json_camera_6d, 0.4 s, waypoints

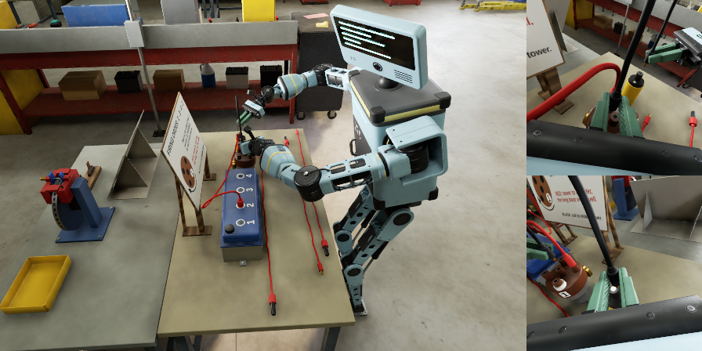R -114 -268 1703, -67 72 -18, -67 -47 58, 16. L -95 -147 1557, -48 -16 86, 84 -35 41, 16. Base. Camera 1083, -1 -77 -64
{"right": {"position": [-0.114, -0.268, 1.703], "rotation": [-0.327, -0.508, -0.797, -0.668, -0.472, 0.575], "gripper": 0.016}, "left": {"position": [-0.095, -0.147, 1.557], "rotation": [-0.240, -0.922, -0.304, 0.843, -0.354, 0.406], "gripper": 0.016}, "base": [0.000, 0.000, 0.000]}

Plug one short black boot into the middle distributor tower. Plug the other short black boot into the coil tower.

{"right": {"position": [-0.113, -0.264, 1.701], "rotation": [-0.327, -0.508, -0.797, -0.669, -0.472, 0.575], "gripper": 0.000}, "left": {"position": [-0.092, -0.146, 1.561], "rotation": [-0.240, -0.922, -0.304, 0.843, -0.354, 0.406], "gripper": 0.000}, "base": [0.000, 0.000, 0.000]}
